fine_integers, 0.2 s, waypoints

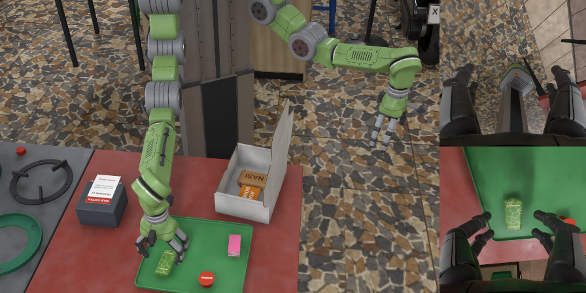R 525 -366 64, 0 0 -100, 57 82 0, 71, tips 18 -44 146, 18 44 147, -18 44 147, -18 -44 147. L 405 386 146, 1 0 -100, 57 -82 0, 126, tips 18 74 147, 18 -74 147, -18 -74 147, -18 74 147. Base. Camera 1348 -449 1179, -70 22 -68, 33 94 -4
52517,-36606,6425,9420,29932,-5,7130,1842,-4371,14649,1842,4359,14659,-1842,4350,14662,-1842,-4378,14654,40470,38589,14570,29959,9389,89,12610,1842,7400,14657,1842,-7408,14653,-1842,-7408,14653,-1842,7408,14654,0,0,0

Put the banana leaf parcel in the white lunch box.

52612,-36607,5558,9292,29982,-9,6323,1842,-3871,14649,1842,3859,14659,-1842,3850,14662,-1842,-3878,14654,40495,38574,14564,29959,9389,96,12610,1842,7400,14657,1842,-7408,14653,-1842,-7409,14653,-1842,7408,14653,-14,7,1
